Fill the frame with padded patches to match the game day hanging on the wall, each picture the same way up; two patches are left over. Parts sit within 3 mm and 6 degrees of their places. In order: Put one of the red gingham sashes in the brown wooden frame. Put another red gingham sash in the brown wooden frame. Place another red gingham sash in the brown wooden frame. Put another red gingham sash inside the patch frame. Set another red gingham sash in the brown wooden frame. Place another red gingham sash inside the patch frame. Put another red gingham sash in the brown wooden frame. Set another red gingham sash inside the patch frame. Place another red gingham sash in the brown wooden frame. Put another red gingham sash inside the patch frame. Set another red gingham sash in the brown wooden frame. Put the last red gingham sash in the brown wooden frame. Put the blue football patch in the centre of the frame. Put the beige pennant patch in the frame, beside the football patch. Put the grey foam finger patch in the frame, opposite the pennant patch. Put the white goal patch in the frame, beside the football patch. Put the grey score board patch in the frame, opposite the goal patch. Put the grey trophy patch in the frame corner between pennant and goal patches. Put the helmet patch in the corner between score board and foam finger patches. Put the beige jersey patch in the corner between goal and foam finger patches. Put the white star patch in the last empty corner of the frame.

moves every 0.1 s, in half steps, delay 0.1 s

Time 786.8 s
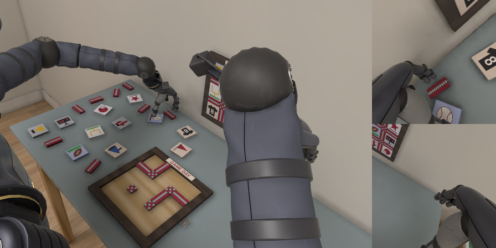C539 R538583332500600500578500563096t515488623i521606624m504606625r487607622l472604602e522577248 L490669483491599492424488436082t515502625i524404626m506405626r490460566l479461560e397603460

hold
L502500500500500498500t500493500i500508500m500508500
L504498501t500489500i500511500m500512500
L506498501502498499500t500490500i500511500m500512500
L508498502503498497500t500490500i500511500m500512500
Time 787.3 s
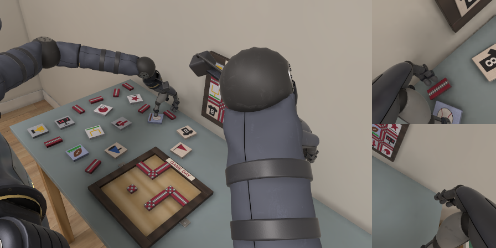C539 R538583332500600500578500563096t515488623i521606624m504606625r487607622l472604602e522577248 L491668483491599493424489436066t515494625i524413626m506414626r490460566l479461560e397603460

L510498502503500495500t500490500i500512500m500512500
L510498502503500495500t500491500i500512500m500511500
L512498503505498495500t500491500i500506500m500506500
L512498503505498495500t500500499m500502499
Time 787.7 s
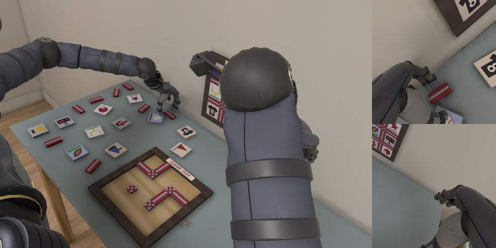C539 R538583332500600500578500563096t515488623i521606624m504606625r487607622l472604602e522577248 L493668483495600495425493435041t515483625i524427626m506428626r490460566l479461560e398604460

L512498503505498495500t500496499i499504499m500504499r500500498l500500498e504494501
L512498503t500500499i500501500m500501500r499500500l500501500
L510498502503500497500t500495500i499503500m500502500l500500499
L508498502503500495500t500498500i500499500m500498500r500500501l500500501
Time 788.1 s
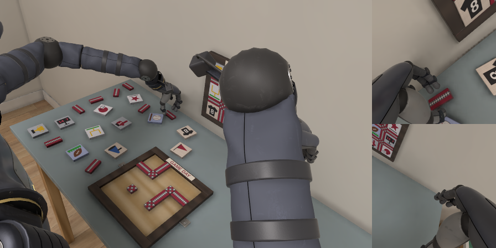C539 R538583332500600500578500563096t515488623i521606624m504606625r487607622l472604602e522578248 L496668484498600498425497434035t515480624i524430625m506430625r490460565l479461559e399603460

L504500501t500497500i500501500m500501500
L504500501502498499500t500499500i500499500m500499500
hold
hold
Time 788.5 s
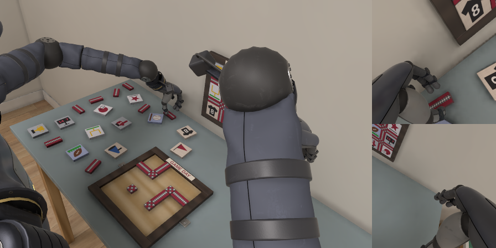C539 R538583332500600500578500563096t515488623i521606624m504606625r487607622l472604602e522578248 L497668484500600500426500433033t515477624i524430625m506430625r490460566l479461559e399603460

hold
hold
L498510501
L498522500
L498528500
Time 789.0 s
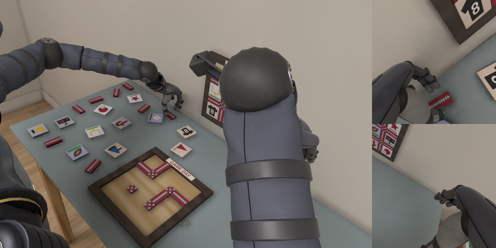C539 R538583332500600500578500563096t515488623i521606624m504606625r487607622l472604602e522578248 L497669485500600500426500433033t515477624i523429625m506429625r490460566l479461559e399604460

L500524500500502500500
L500516500
hold
L500502500
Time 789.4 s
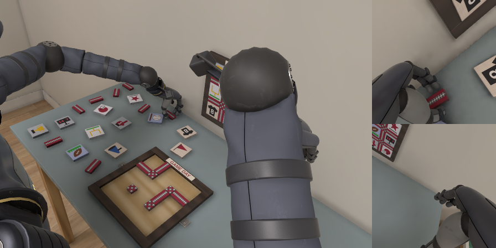C539 R538583332500600500578500563096t515488623i521606624m504606625r487607622l472604602e522578248 L497673485500600500425500434033t515477624i523429625m506429625r490460566l479461559e400606459

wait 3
Lt500496500i500505500m500505500
hold
Li500505500
Lt500497500i500505500m500505500
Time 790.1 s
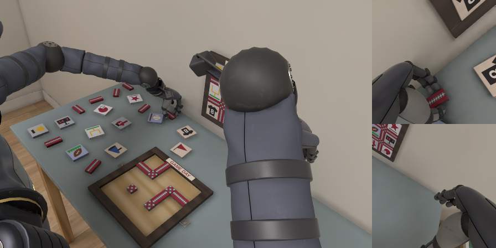C539 R538583332500600500578500563096t515488623i521606624m504606625r487607622l472604602e522578248 L497674485500600500425500434027t515475624i523433625m506433625r490460566l479461559e400606459

Lt500497500i500505500m500505500
Li500505500m500505500
Lt500499500i500501500m500500499
Lt500494499i500502499m500501499r500500498l500500498
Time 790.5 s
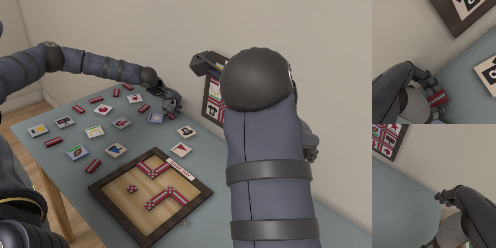C539 R538583332500600500578500563096t515488623i521606624m504606625r487607622l472604602e522578248 L497674485500600500425500434022t515473624i524437626m506437626r490460566l479461559e400606459

Lr500500497
Lt500493499i500504499m500503500l501500497
Lt501494499m500504499r500500497
Lr500500497l500500498
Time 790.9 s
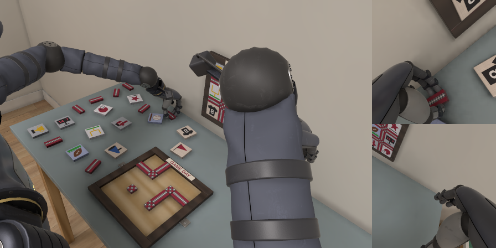C539 R538583332500600500578500563096t515488623i521606624m504606625r487607622l472604602e522578248 L497674485500600500425500434021t515473624i524437626m506436625r490460564l479461558e400606459

Ll500500498
L498490500
L499470498r499499499l500499498
L502452482498508500500
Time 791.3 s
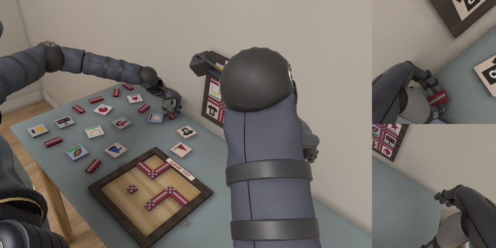C539 R538583332500600500578500563096t515488623i521606624m504606625r487607622l472604602e522578248 L497673485500600500425500434020t515473624i524438626m506437625r490460560l479461555e400606459

L505442452498522500500
L509452418496538499500m500503499r500499499e485476505
L511470392497552497500e489484504
L513490376494560499500e496496501
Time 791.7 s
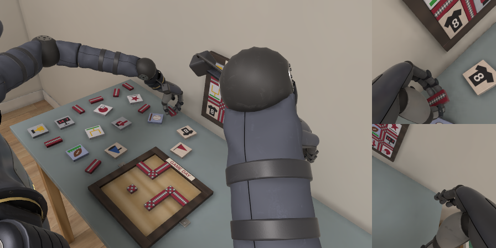C539 R538583332500600500578500563096t515488623i521606624m504606625r487607622l472604602e522578248 L497664478500600499418500442020t515473624i524438626m506437625r490459560l478460554e397602460

L515498370494562499500e504504499
L516498370494562499500e519504496
L515500370494562501500e528508494
L515500370492562500500e539512491
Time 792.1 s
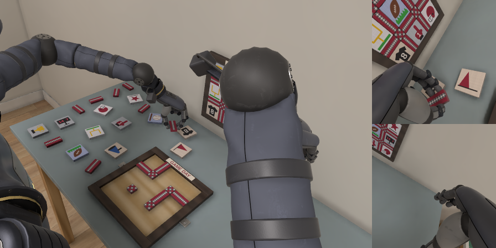C539 R538583332500600500578500563096t515488623i521606624m504606625r487607622l472604602e522578248 L500661448500600496401500488020t515473624i524438626m506437625r490459559l478460553e398601460

L515500370492564500500e546512488
L516502370494562501500e558514483
L516506370495562503500e570520475
L516512380495558503500e569524471
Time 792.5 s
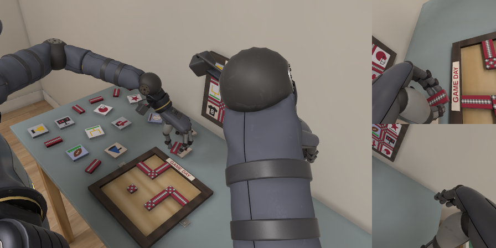C539 R538583332500600500578500563096t515488623i521606624m504606625r487607622l472604602e522578248 L503661423497600492404500528020t515473624i524438626m506437625r490459559l478460553e407604458

L512520398495550503500e565524468
L507526426496536501500
L504528456498522501500
L503522480500510500500
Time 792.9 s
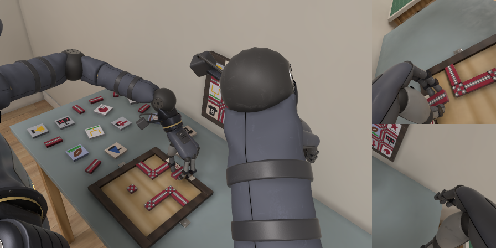C539 R538583332500600500578500563096t515488623i521606624m504606625r487607622l472604602e522578248 L505664399492599491423499563020t515473624i524438626m506437625r490459559l478460553e421609451

hold
L498502500
hold
L500500500
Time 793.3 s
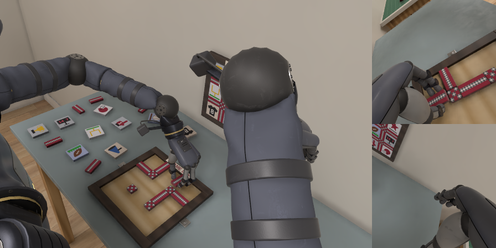C539 R538583332500600500578500563096t515488623i521606624m504606625r487607622l472604602e522578248 L506668395491599491427499568020t515473624i524438626m506437625r490459559l478460553e423611450

L500504500
L500512500t502494498i499503499
L501512502502500500500
L503506503
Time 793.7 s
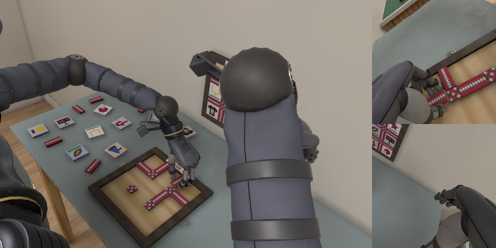C539 R538583332500600500578500563096t515488623i521606624m504606625r487607622l472604602e522578248 L506669395491599491427499568020t515473624i524438626m506437625r490459559l478460553e422611450

L501504502503500497500
L498508500508500492500
L497508497513500489500
L497508497513500489500
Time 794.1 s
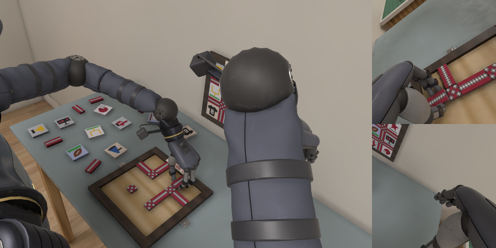C539 R538583332500600500578500563096t515488623i521606624m504606625r487607622l472604602e522578248 L506671396494600495427499568020t517473624i524437626m506437625r490459559l478460553e422611450

L497506497509500490500
hold
hold
hold
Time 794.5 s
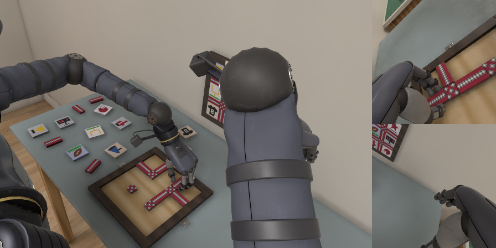C539 R538583332500600500578500563096t515488623i521606624m504606625r487607622l472604602e522578248 L506672395500600501427499568020t516473624i524437626m506437625r490459559l478460553e421611451

L500500500498504500500t500494499
L500500500497508497500
hold
hold
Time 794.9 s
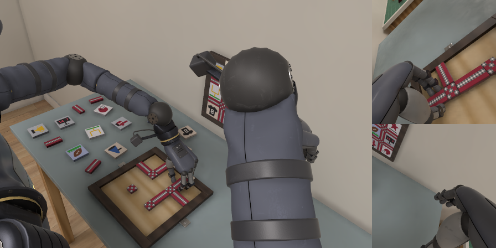C539 R538583332500600500578500563096t515488623i521606624m504606625r487607622l472604602e522578248 L506672395501600500429501570021t516473624i524437626m506437625r490459559l478460553e421612451

hold
L500500500500502498500t500495499m500502499
Lt500498500i500501500m500501500
L498500500500500500500t500501500i500499500m500499500
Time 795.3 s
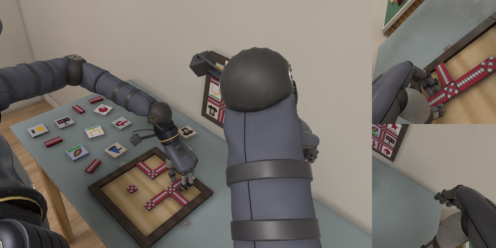C539 R538583332500600500578500563096t515488623i521606624m504606625r487607622l472604602e522578248 L506672395502600500430502571021t516473624i524437626m507437625r490459559l478460553e420612451

L500498500t500502500i500498500m500498500
L500494500t500503500i500496500m500496500
L500486500t500504500i500495500m500495500
L498472501t500508500i500489500m500489500r500500502l500501502
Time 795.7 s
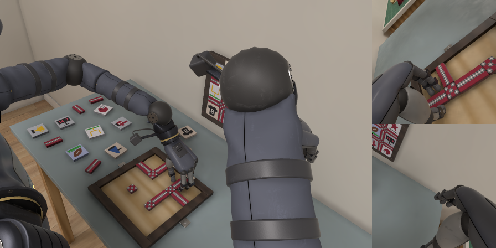C539 R538583332500600500578500563096t515488623i521606624m504606625r487607622l472604602e522578248 L506671395502600500430502571026t516476624i524434626m507434625r490459559l478460553e420612451

L496460509t500506500r500500503l500501504
L485456538500496500500t499504500r500500504e473472518
L473460572500494502500l501500504e450472527
L461474602500492502500r500500502l501500502e431482531
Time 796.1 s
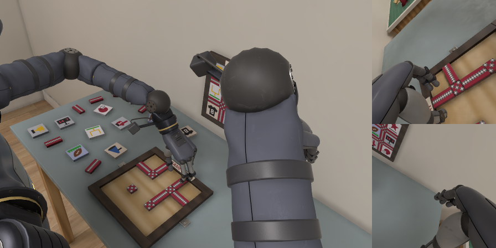C539 R538583332500600500578500563096t515488623i521606624m504606625r487607622l472604602e522578248 L504663401502600500428501570042t515482624i524424626m507425625r490459563l478461557e418608453

L456488617500490500500r500500502e424496527
L452496622500490500500l500500501e423498523
L452498622500490502500e430498516
L452500622500490502500r500501501e438498512
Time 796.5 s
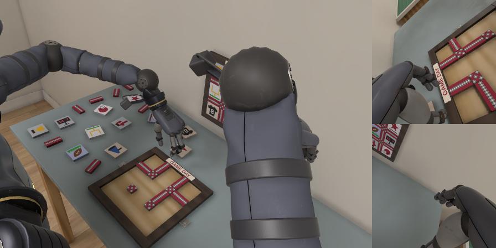C539 R538583332500600500578500563096t515488623i521606624m504606625r487607622l472604602e522578248 L494661425502600500424501565043t515482624i524424626m507424625r490459565l479461559e402605459

L452500622500490500500
L452500622500490500500r500501501
L452500622501490502500
L455500621501490502500e473496502
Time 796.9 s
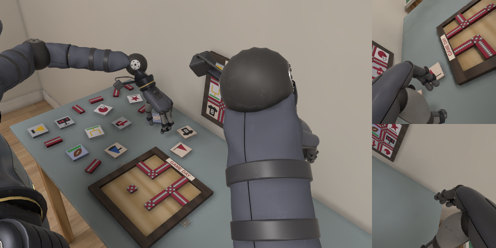C539 R538583332500600500578500563096t515488623i521606624m504606625r487607622l472604602e522578248 L485660452501600500419501559043t515482624i524424626m507424625r490460566l478461559e389606461

L455500621500490502500e483492502
L454502623500490500500
L455508619502492500500
L459514605501492502500
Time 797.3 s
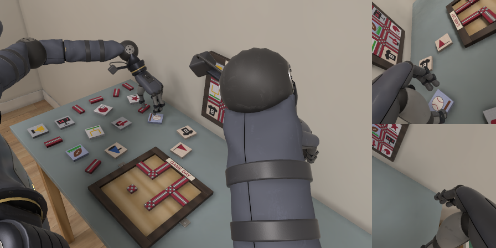C539 R538583332500600500578500563096t515488623i521606624m504606625r487607622l472604602e522578248 L475661478501600500415501553043t515482624i524424626m507424625r490460566l478461559e385605461

L467518587501492502500
L478522558
L488522532
L495514513
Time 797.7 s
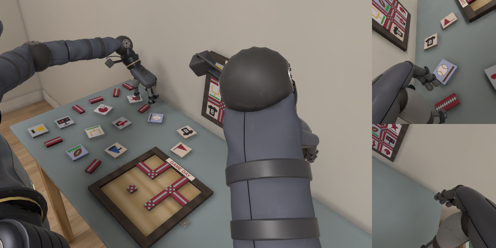C539 R538583332500600500578500563096t515488623i521606624m504606625r487607622l472604602e522578248 L469664494500600500413500549043t515482624i524424626m507424625r490460566l478461559e388607461

L497504503500498500500
L500500500
hold
hold
Lt500496500i500505500m500505500
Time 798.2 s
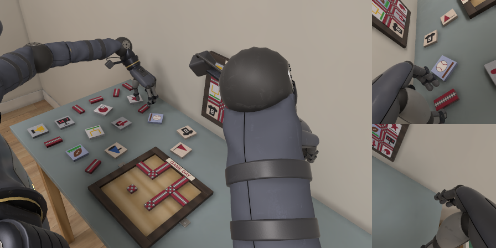C539 R538583332500600500578500563096t515488623i521606624m504606625r487607622l472604602e522578248 L468666495500600500413500549043t515482624i524424626m507424625r490460566l479461559e389608461

Li500503500m500502500
Lt500494499i500504499m500503499r500500497l500500498
Lt500499500i500502500m500501500r500500501l501500500
Lt500497499i500503499m500503499r500500499l500500499
Lt500500501i500501500m500501500r500500502l500500501
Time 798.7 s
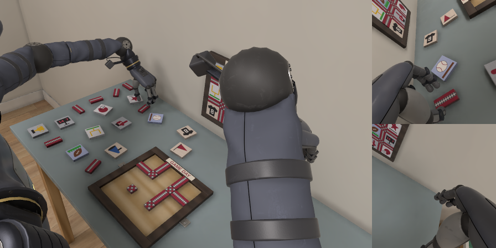C539 R538583332500600500578500563096t515488623i521606624m504606625r487607622l472604602e522578248 L468666495500600500413500549034t515478624i524429625m507428625r490460565l479461559e389608461

Lt500497500i500501500m500501500r500499500
Lt500502501i500499501m500499501r500500501
Lt500501500i500499500m500500501
Lt500501500
Lm500501500
L500502500
L500518498500502500500
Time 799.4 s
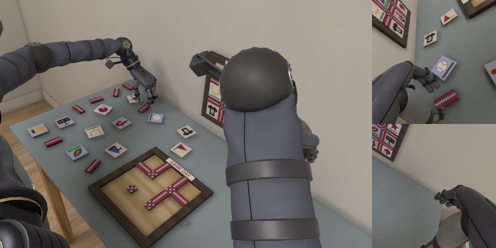C539 R538583332500600500578500563096t515488623i521606624m504606625r487607622l472604602e522578248 L468666495500600500413500549033t515477624i524429625m507429626r490460566l478461559e389608461

L501534496
L501536496e505508497
L500526498
L500514500
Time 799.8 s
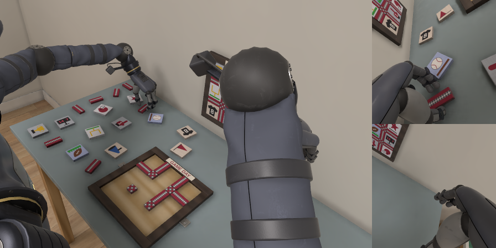C539 R538583332500600500578500563096t515488623i521606624m504606625r487607622l472604602e522578248 L468672495500600500413500549033t515477624i524429625m507429626r490460566l478461559e390610460

hold
L500502500
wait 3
Lt500495500i500504500m500506500
hold
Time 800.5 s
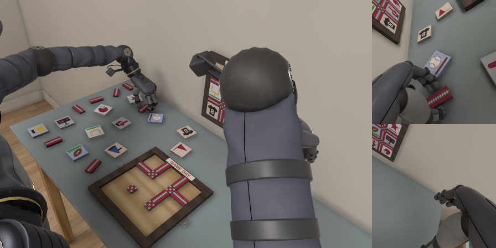C539 R538583332500600500578500563096t515488623i521606624m504606625r487607622l472604602e522578248 L469674495500600500413500549033t515477624i524429625m507430626r490460566l478461559e391611460

Li500504500m500506500
Lt500496500i500504500m500506500
Lt500496500i500504500m500506500
Lt500501500i500504500m500501499
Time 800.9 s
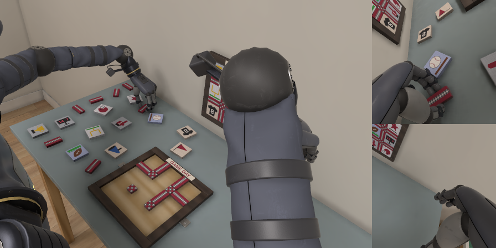C539 R538583332500600500578500563096t515488623i521606624m504606625r487607622l472604602e522578248 L469674495500600500413500549022t515473625i524434625m507436626r490460566l478461559e391611460

Li500505500
Lt500496499i499500500m500504499
Lt501490498i499501499m499506499r500500498l501500498
Li499500499m500505499r500500497
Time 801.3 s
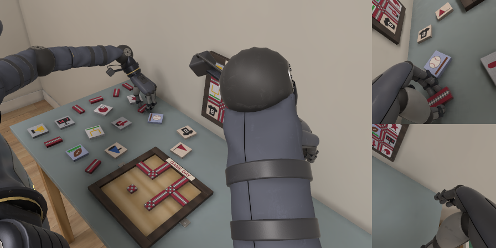C539 R538583332500600500578500563096t515488623i521606624m504606625r487607622l472604602e522578248 L468674495500600500413500549022t515474625i524437626m507438626r490460566l478461559e391611460

Lt500492498l501500497
Li500502500r500500497
Lr500500497l500500498
Ll500500498
hold
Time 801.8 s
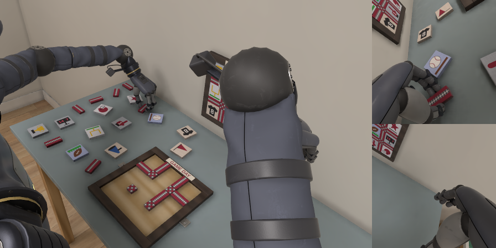C539 R538583332500600500578500563096t515488623i521606624m504606625r487607622l472604602e522578248 L468674495500600500413500549020t516472624i523436625m507438626r490460562l479461556e391611460

L498490500m499505498r500499498l500499498
L499472498500502500500
L504452482500510498500
L512440458502524499500
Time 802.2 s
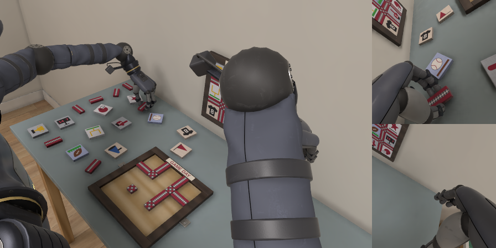C539 R538583332500600500578500563096t515488623i521606624m504606625r487607622l472604602e522578248 L468670494500600500414500550020t516472624i523436626m506438626r490459559l479460554e390610460

L520448427502542499500
L526468397502556499500
L531488378502566499500e521498497
R500500500 L530496374501570496500e535496498
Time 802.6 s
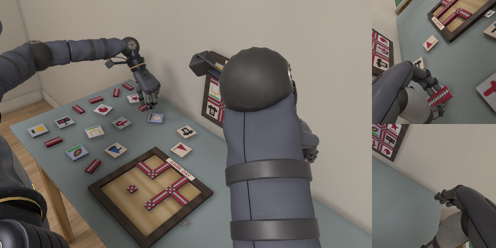C539 R538583332500600500578500563096t515488623i521606624m504606625r487607622l472604602e522578248 L473661477502600502435500576020t516472624i523436626m506438626r490459559l479460553e389607461

L532498374501570496500t499494499r500499499
L532498376501570496500
L532498376499570496500
L530500375499570496500e566506483
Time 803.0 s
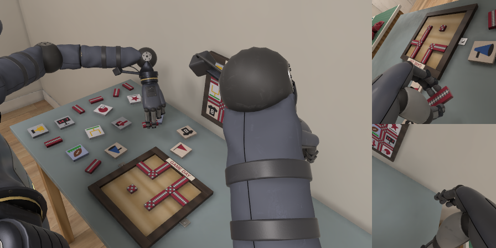C539 R538583332500600500578500563096t515488623i521606624m504606625r487607622l472604602e522578248 L479660453506600502475499597021t515473624i523436625m506438626r490458559l479460553e398607460

L530502375499570496500e575504477
L532500376497568495500e581506470
L532504376497568497500e592508460
L531508378497568497500e596510451
